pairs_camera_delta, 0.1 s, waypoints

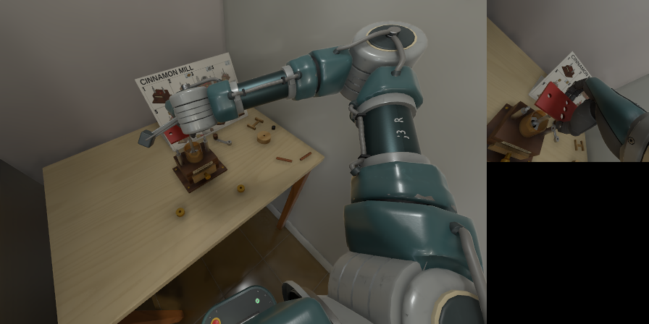R -172 -109 532, -4 29 96, -61 -77 21, 53, tips 15 11 124, 23 79 125, 6 79 125, -10 42 56, -22 42 51. Base. Camera 553, 0 -64 -77

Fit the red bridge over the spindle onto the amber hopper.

position x=-1 y=+9 z=+8 rotation rx=-0.5 ry=-0.1 rz=-0.5 grip=-14 thumb thumb_x=+0 thumb_y=+17 thumb_z=-2 index index_x=-1 index_y=-8 index_z=-1 middle middle_x=+0 middle_y=-10 middle_z=-2 ring ring_x=+0 ring_y=+0 ring_z=+0 little little_x=+0 little_y=+0 little_z=+0 | base forward=+0 left=-1 turn_left=+0.0
